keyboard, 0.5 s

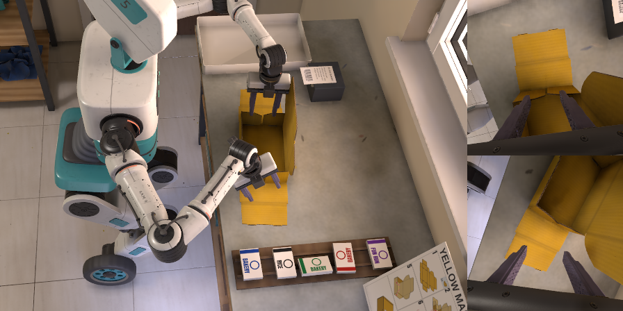R 201 1524 894, 32 94 13, 88 -35 34, 78. L 209 1535 1199, -1 100 0, 100 1 1, 63. Base. Camera 1613, 6 83 55, 100 -7 0

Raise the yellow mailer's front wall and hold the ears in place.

R> d13 f41 s80 k7 e19 j17 x71 L> a1 f1 x3
